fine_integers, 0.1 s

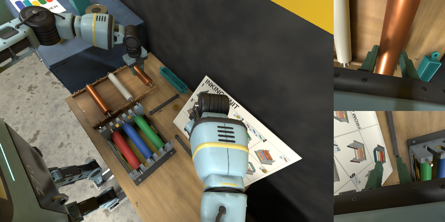R 563 -209 179, 0 -1 -100, -100 3 0, 29. L 600 248 87, 0 0 -100, 100 0 0, 44. Base. Camera 336 -270 744, 31 32 -89, 77 -64 4
56276,-20873,17923,21836,-22528,92,2885,59973,24773,8686,22178,22206,18,4351,0,0,0

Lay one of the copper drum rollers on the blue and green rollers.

56223,-20896,17834,21847,-22503,88,2885,58318,22801,14285,22179,22203,-41,3366,-4,-1,1
